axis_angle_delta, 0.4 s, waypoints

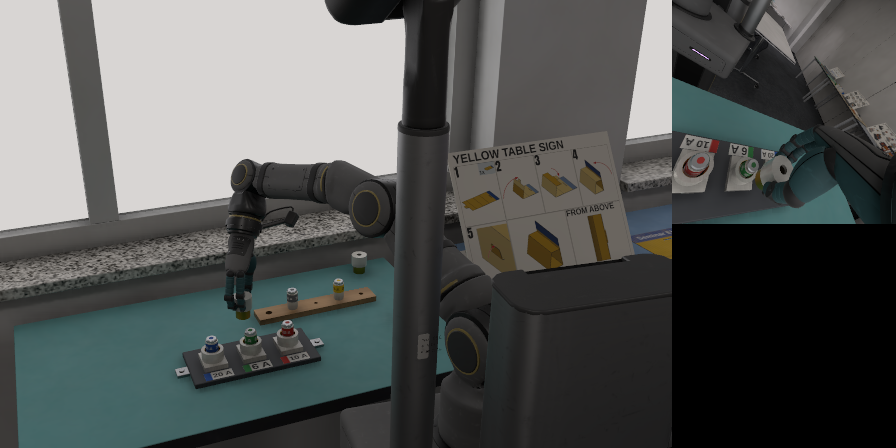R 446 294 113, 1 0 -100, -87 50 -1, 27, tips 13 19 104, 20 59 106, 5 59 105. Base. Camera -775 436 792, 89 -23 -40, -25 -97 -1

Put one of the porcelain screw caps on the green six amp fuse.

position: -2.1 -0.7 -1.1; rotation: -0.04 0.03 1.00 10.0; gripper: 1.2; thumb: 0.0 0.9 -0.2; index: -0.1 -0.5 -0.1; middle: 0.0 -0.5 -0.1
